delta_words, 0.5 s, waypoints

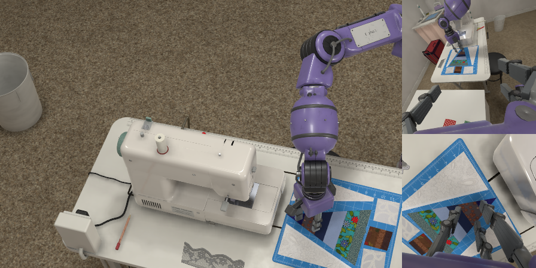R 158 1670 879, 1 100 1, -39 0 92, 40. L 624 1420 952, -80 60 -1, 8 12 99, 128. Camera 2432, -8 81 58, 100 10 0

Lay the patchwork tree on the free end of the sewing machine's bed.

R left 2 down 19 away 2 tipaway 0 L right 0
